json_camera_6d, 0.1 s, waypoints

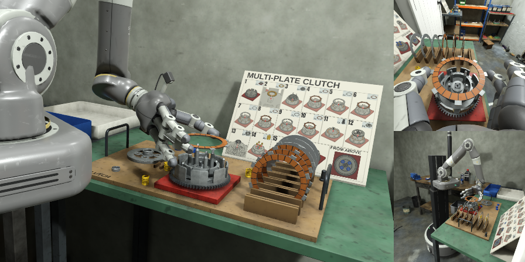R 5 19 842, 81 52 -27, -42 20 -89, 129, tips 0 -78 176, 30 105 170, 0 74 178, -30 110 169. Camera 360, 7 -96 -25
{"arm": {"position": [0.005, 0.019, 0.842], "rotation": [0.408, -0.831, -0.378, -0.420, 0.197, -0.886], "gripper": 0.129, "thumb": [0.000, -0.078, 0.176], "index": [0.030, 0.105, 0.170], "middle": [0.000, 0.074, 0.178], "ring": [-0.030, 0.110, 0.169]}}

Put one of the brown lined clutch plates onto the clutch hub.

{"arm": {"position": [0.004, 0.037, 0.848], "rotation": [0.404, -0.832, -0.380, -0.431, 0.193, -0.882], "gripper": 0.114, "thumb": [0.000, -0.074, 0.177], "index": [0.030, 0.105, 0.170], "middle": [0.000, 0.068, 0.179], "ring": [-0.030, 0.115, 0.165]}}
